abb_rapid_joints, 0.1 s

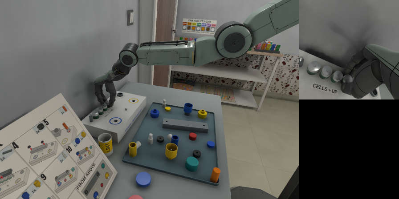R joints 6 47 36 -15 -48 25, 852 -101 882, 0 0 -100, 91 -41 0, 24, tips 20 32 149, 31 74 151, 8 76 150, -14 52 68. Torso joints 727. Base. Camera 581 572 1291, 10 -87 -49, -99 -13 4
MoveAbsJ [6.0,46.8,36.1,-14.8,-48.3,24.8], vmax, fine, tool0;
g_MoveTo 24.0;
Set_thumb [19.6,32.0,148.9];
Set_index [31.1,74.1,150.8];
Set_middle [8.3,76.0,150.1];
Set_ring [-13.7,52.2,67.9];
Set_torso [726.7];
Set_base [0.0,0.0,0.0];

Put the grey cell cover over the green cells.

g_MoveTo 37.3;
Set_thumb [19.7,26.1,148.7];
Set_index [30.4,83.6,149.9];
Set_middle [8.3,82.8,150.2];
Set_ring [-13.7,51.2,73.9];
